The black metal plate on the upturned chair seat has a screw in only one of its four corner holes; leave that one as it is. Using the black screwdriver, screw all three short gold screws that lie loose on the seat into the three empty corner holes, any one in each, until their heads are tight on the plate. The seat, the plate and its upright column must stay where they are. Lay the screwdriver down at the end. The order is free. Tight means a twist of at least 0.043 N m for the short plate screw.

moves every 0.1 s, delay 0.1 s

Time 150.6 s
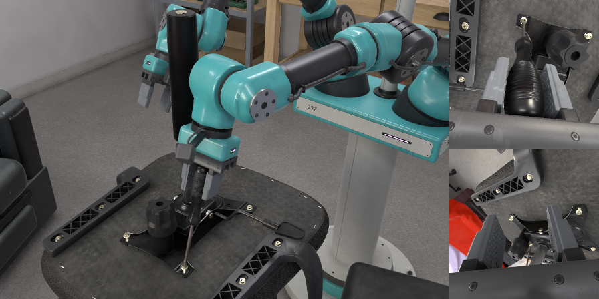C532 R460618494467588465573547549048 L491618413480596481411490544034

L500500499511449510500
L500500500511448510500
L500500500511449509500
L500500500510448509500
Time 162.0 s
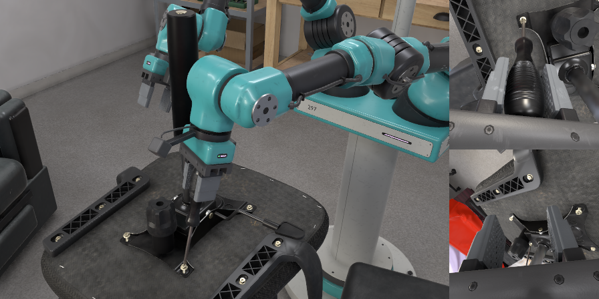C532 R460618494467588465573547549048 L491618412480597486441500581034

L499499500510448507500
L499500500510448508500
L500500500510448508500
L500500500510448507500
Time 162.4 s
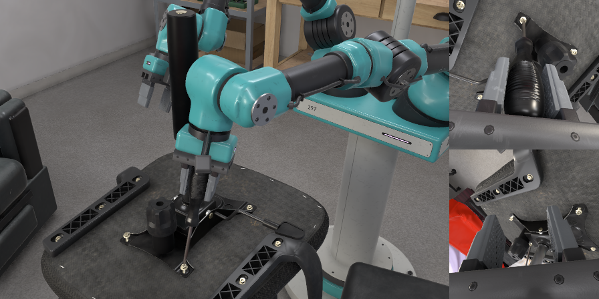C532 R460618494467588465573547549048 L490618412480597485403482514034

L500499499510448507500
L500500499510449508500
L500500499510448508500
L500499500510447508500
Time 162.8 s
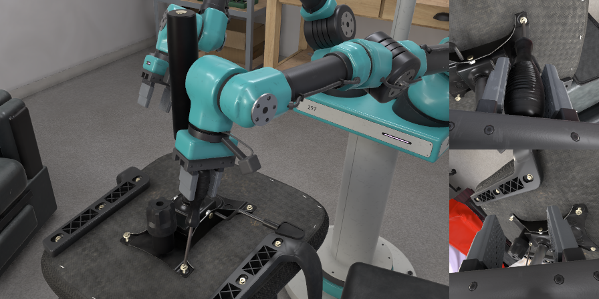C532 R460618494467588465573547549048 L490618411480597485424475440034

L500500500510448508500
L501499500510448508500
L501500500510448507500
L500500500509456506500
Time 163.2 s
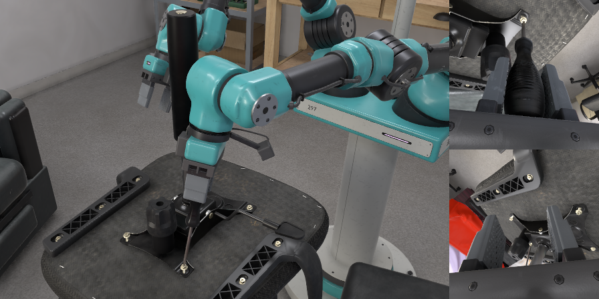C532 R460618494467588465573547549048 L491618411480597485493483402034

L499504499505476504500
L499505499
L500503500
hold
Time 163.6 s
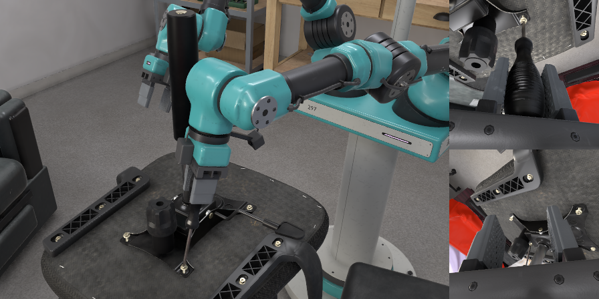C532 R460618494467588465573547549048 L490619411480597484534492406034

L500502500
hold
hold
L500502500496521496500
